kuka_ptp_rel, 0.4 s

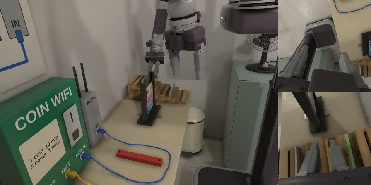R joints -1 70 24 74 78 42 18, 457 -38 138, 1 65 -76, 100 -1 0, 24. L joints 43 21 31 118 1 20 17, 246 360 294, -11 -12 -99, 88 -48 -4, 68. Torso joints 933. Camera 200 915 483, 31 -86 -41, -95 -30 -7

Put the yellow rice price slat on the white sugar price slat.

R: PTP_REL {A1 -0.53, A2 6.99, A3 -1.30, A4 -6.13, A5 -0.01, A6 -0.01, A7 0.70}
